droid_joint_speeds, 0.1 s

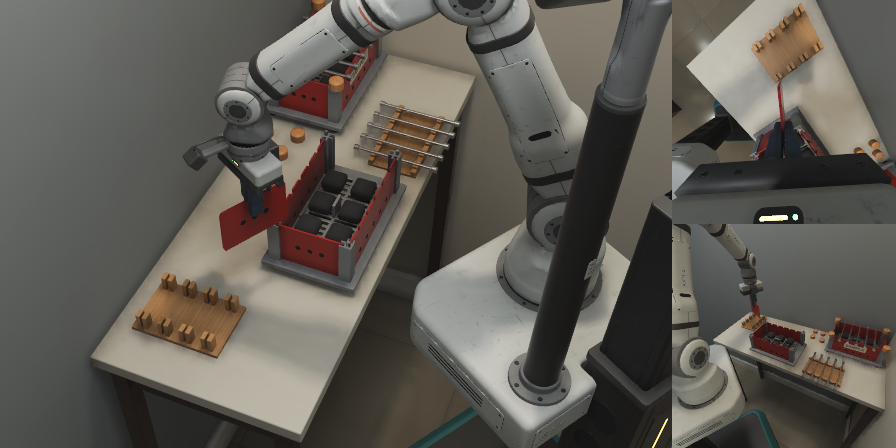R joints -46 20 112 0 47 -48, 390 340 210, 0 1 -100, 100 5 0, 3. Torso joints 545. Base. Camera -520 819 1271, 56 -39 -73, -57 -82 0

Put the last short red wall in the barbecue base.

[0.39, -0.19, 0.21, -0.05, -0.01, 0.36, 1.00, 0.000, 0.000, 0.000, 0.00]
